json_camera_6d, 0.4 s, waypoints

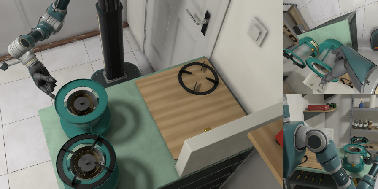R -369 -21 1227, 81 49 -31, -11 65 75, 70, tips 15 -12 123, 15 104 124, 6 44 76, -10 40 66, -22 40 59. Base. Camera 1212, 3 -55 -84
{"arm": {"position": [-0.369, -0.021, 1.227], "rotation": [-0.574, 0.579, -0.579, -0.106, 0.649, 0.753], "gripper": 0.070, "thumb": [0.015, -0.012, 0.123], "index": [0.015, 0.104, 0.124], "middle": [0.006, 0.044, 0.076], "ring": [-0.010, 0.040, 0.066], "little": [-0.022, 0.040, 0.059]}, "base": [0.000, 0.000, 0.000]}

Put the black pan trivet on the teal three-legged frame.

{"arm": {"position": [-0.360, -0.031, 1.238], "rotation": [-0.521, 0.562, -0.642, -0.103, 0.705, 0.701], "gripper": 0.058, "thumb": [0.015, -0.001, 0.124], "index": [0.014, 0.092, 0.125], "middle": [0.006, 0.044, 0.075], "ring": [-0.010, 0.040, 0.066], "little": [-0.022, 0.040, 0.059]}, "base": [0.000, 0.000, 0.000]}
